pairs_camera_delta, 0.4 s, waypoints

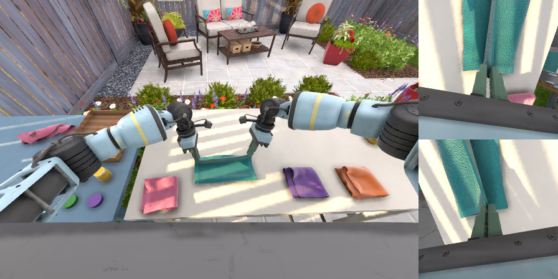R 178 56 617, -24 81 54, -1 -56 83, 3. L -51 76 600, 24 81 54, -1 56 -83, 7. Base. Head 0 52. Camera 1360, 0 -62 -78

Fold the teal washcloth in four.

R: position x=+0 y=+4 z=+25 rotation rx=-1.8 ry=+0.3 rz=+0.4 grip=+1 | L: position x=+0 y=+4 z=+26 rotation rx=-1.8 ry=+0.0 rz=+0.0 grip=-2 | base forward=+0 left=+0 turn_left=+0.0 | head pan=+0.1 tilt=+0.0
